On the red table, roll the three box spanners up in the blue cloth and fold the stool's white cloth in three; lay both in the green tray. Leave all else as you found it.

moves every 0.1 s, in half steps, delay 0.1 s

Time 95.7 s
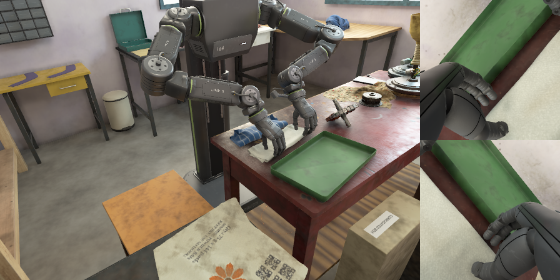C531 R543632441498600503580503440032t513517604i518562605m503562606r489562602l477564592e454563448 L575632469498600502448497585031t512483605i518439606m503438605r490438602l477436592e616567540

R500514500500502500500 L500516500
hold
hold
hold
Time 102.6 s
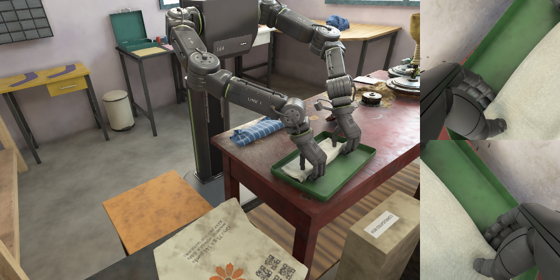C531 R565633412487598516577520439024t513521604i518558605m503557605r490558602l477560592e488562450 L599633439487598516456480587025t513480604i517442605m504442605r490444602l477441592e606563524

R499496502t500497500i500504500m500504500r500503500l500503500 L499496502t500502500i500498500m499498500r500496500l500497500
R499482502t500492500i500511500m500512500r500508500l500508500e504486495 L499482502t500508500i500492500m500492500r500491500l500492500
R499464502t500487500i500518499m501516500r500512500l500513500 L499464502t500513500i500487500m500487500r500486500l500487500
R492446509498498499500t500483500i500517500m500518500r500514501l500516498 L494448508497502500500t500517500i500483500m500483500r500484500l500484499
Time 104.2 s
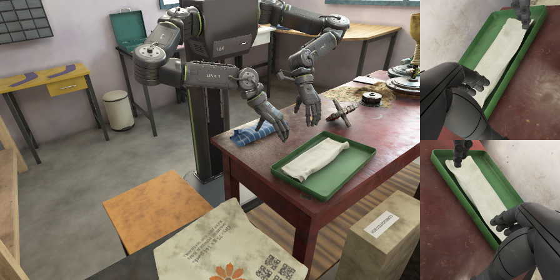C531 R539617449497600508587507451081t513489603i518589604m503589605r490590602l477588586e445554448 L572617473494600505479494598080t513510603i517411604m503410605r490410602l477414587e623558547

R429504613 L423504602502516507500e505518528
R439502595506498499500 L435504584501514506500e503514518
R454500574506498499500 L452502564502510504500
R472500547 L470502540
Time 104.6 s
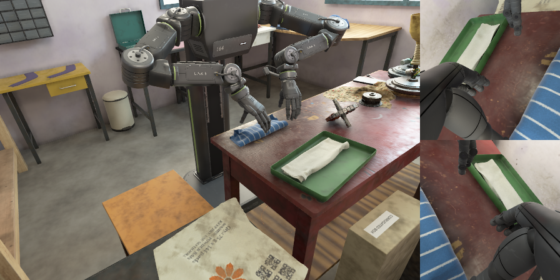C531 R528618466498599510587507452081t513489603i518589604m503589605r490590602l477588586e437557451 L560618488491599506488493599080t513510603i517411604m503410605r490410602l477414587e624561551

L485500521502504501500
hold
R497500503
hold
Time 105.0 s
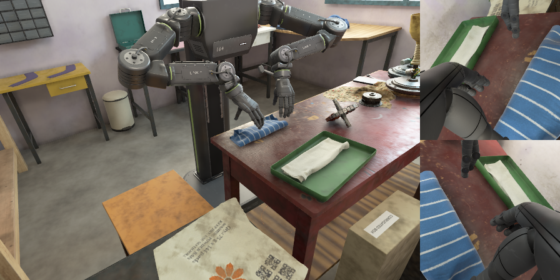C531 R526618470498599512588508453081t513489603i518589604m503589605r490590602l477588586e436557452 L558618491490599507490492599080t513510603i517411604m503410605r490410602l477413586e624561551

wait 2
R505506509502508494500 L485506496496492505500
R512516520505518488500e507522504 L469514490489482509500
R518526531508528481500e511538509 L453524484486470514500
R520532535508536478500 L443530481482464516500
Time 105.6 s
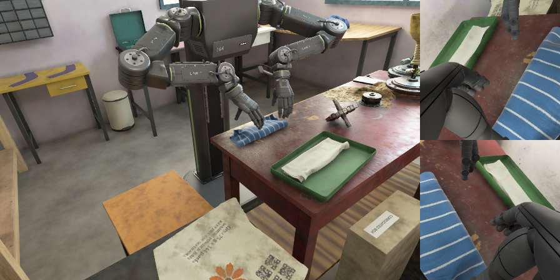C531 R527619471502599513586505448081t513489603i518589604m503589605r490590602l477588586e437560452 L555619490487599504485495599080t513510603i517411604m503410605r490410602l477413586e622565550

R519542534506536477500 L444542482482462516500
R515552528504534480500 L452552486481466513500
R509560520500528484500 L468560494484472507500
R505560512498520490500 L483562499489478501500
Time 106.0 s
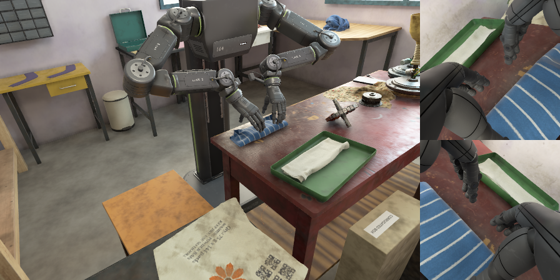C531 R530626476516598515575498434081t513489603i518589604m503589605r490590602l477588586e438569456 L547626487480598491467502594080t513510603i517411604m503410605r490410602l477413586e614577548

R502552507498512493500 L493554502493486499500e476536506
R500540503 L496542502e485520503
R499526502 L499526502
hold
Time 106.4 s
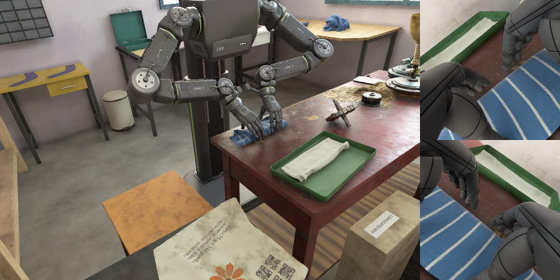C531 R531634477520597513570495428081t513489603i518589604m503589605r490590602l477588586e438574458 L546634486481597486460505591080t513510603i517411604m503410605r490410602l477413586e611582549

hold
Rt500503501i500497501m500497500r500497500l500498501 Lt500493501i500503501m500503500r500503500l500503501
Rt500508501i500492501m500491500r500492500l500494503 Lt500487501i500508501m500509500r500509500l500507503
Rt500512501i500488501m500488500r500488500l500492504 Lt500484501i500512501m500512500r500512500l500510505
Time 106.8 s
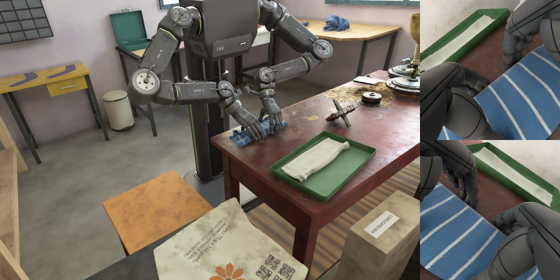C531 R531635477520597513570495428081t513490603i518588605m503588605r490588602l477587586e438574458 L545635486481597486459505591080t513508604i517413605m503412605r490412602l477416588e611582549

Rt500511501i500488500m500488500r500488500 Lt499485501i500512500m500511500r500512500l500512503
Rt499514500i500488500m500488500r500488500l500495503 Lt499486500i500511500m500512500r500512500l500512501
Rt499514500i500488500m500488500r500488500l500491502 Lt499498500i500508500m500512500r500512500l500512500
Rt499514500i500501500m500488500r500488500l500489502 Li500499500m500512500r500512500l500511500
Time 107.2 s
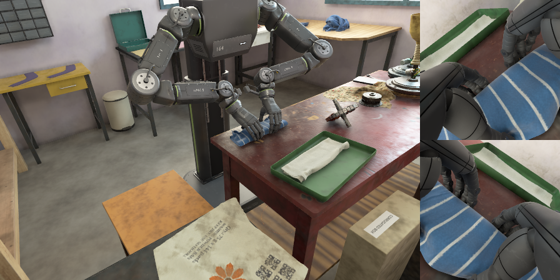C531 R531635477520597513570495428063t513499604i518576605m504574605r490574602l476579590e438574458 L545635486481597486459505591062t514499604i517422605m503425606r490427602l477430592e611582549

Rt499501500m500488500r500488500l500488501 Lm500512499r500512500l500501500
Rm500488500r500489500l500492499 Lt498497500m500512499r500507500
Rt500507500i500496500m500500499r500501500l500500499 Lt498492501i500504500m500500499r500499500l500497500
Rt500518500i499491500m500500499 Lt499482500i500511500m500501499
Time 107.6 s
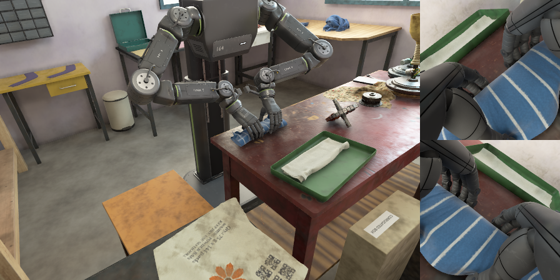C531 R531635477520597512570494428057t513501604i518577605m504564606r490561602l477565592e438574458 L546635486481597486460506591060t514501604i518421605m503435606r490436603l477433592e611582549

Rt501527498i499486500m500498499r500504500l500502500 Lt500473499i500515500m500503499r500498500l500501500
Rt501529497i499486500m500494499 Lt500472498i500514500m500507499
Rt501526495i500486499m500493499r500498500l500497500 Lt500474496i500514499m500508498r500503500
Rt501522494i500487498m500490498r500494500l500493500 Lt500478495i500514498m500510499r500507500l500502500
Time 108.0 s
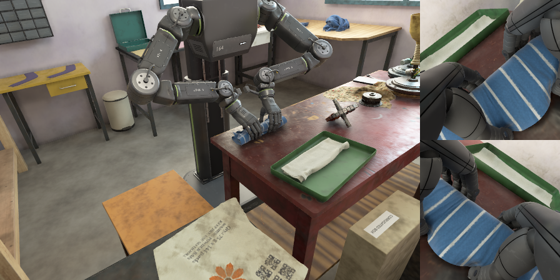C531 R531635477520597513570495428037t514517604i517567606m503565605r490564602l477567592e438574458 L545635486481597486459505591037t514485605i518434605m503436605r490434602l477433592e611582549

Rm500489498l500493500 Lt501479494i500514497m500511498r500509500
Rr499495500 Lt501478494m500512498l500502500
Rt501522494i500486498m500489498r499494500l500497500 Li499514498r500507500
Rt501523494m500489498 Ll500502500
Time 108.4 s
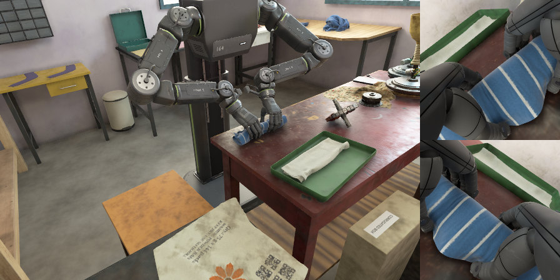C531 R531635477520597512570494429036t514516604i517566605m503564605r490562602l477560592e438574458 L546635486481597486460506591036t514486604i517435605m503438606r490439603l477435592e611582549

Rm501488498 Lt501476494m501512498r500506499
Rt501524493i500485497r500495500l500499500 Li500514497m501512497
R497500503r500494500l500499500 L499500504t501475493r500506499l500502500
R500484500502502501500m500488497l500498500 L500484500t501474493i500515497m501512497
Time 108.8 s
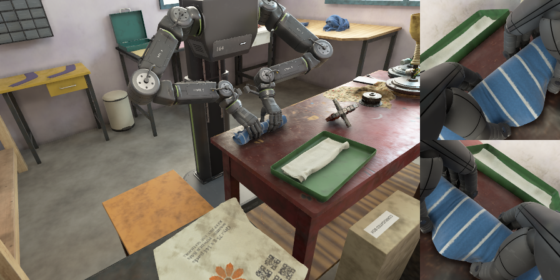C531 R531635476520597512570494429036t514516605i517566605m503563606r489561603l477559592e438574458 L546635486481597486460506591036t514486605i517436605m503439606r490441603l477437592e611582549

R503466497t501525493 L504464495502500501500
R506450492503502503500r500494498 L506448492502500501500l500501500
R506444492r501494498e505470481 L506444492502500501500m500512497l500501500
R504458495m501488497 L504458495502500501500t501473493r500505498
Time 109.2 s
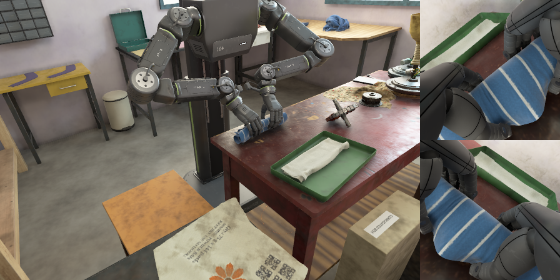C531 R532629476519597513569496428036t514515605i517565605m503562606r489560603l477557592e439572457 L546629485481597487460505591036t514487605i518437605m503440606r490442603l477438592e613580548

Rr501495499 L503472500l500501500
R500488500 L502484501t501472492i500515497m501512496
R499494502500500500500i500486498 Lr500504499
Ll500501500
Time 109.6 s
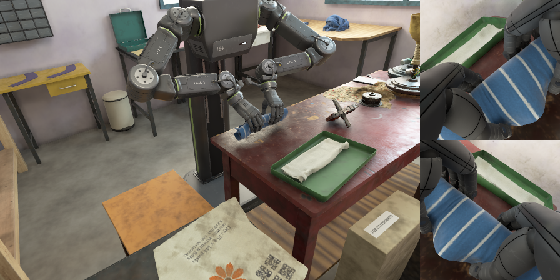C531 R532626475519597514569496428036t514515605i518564605m503562606r490560603l477557592e439570456 L547626485480597487460504591036t515487605i518437605m503440606r489442602l477439592e613579547

hold
Rt501527492l500499500 Lm501512496
Ri499486497
R502500501 Ll499501500
R512496489500498500500 L509494489500498500500
R527490471500496500500 L524488471500496500500e508482491
